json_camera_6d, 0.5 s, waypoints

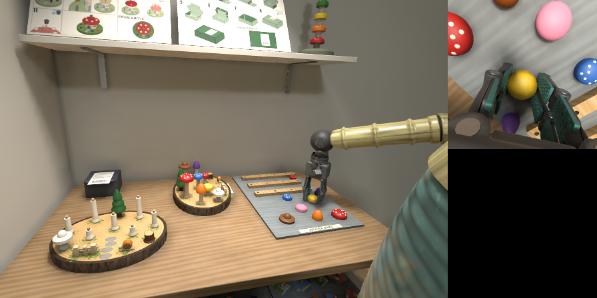R 363 190 946, -4 96 29, -78 -21 59, 41. Base. Camera 480, 4 -96 -29
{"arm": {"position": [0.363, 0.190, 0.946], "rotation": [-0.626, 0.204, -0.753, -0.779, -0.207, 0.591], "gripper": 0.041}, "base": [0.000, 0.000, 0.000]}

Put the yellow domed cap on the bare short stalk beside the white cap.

{"arm": {"position": [0.216, 0.160, 0.877], "rotation": [-0.626, 0.206, -0.752, -0.779, -0.207, 0.592], "gripper": 0.032}, "base": [0.000, 0.000, 0.000]}
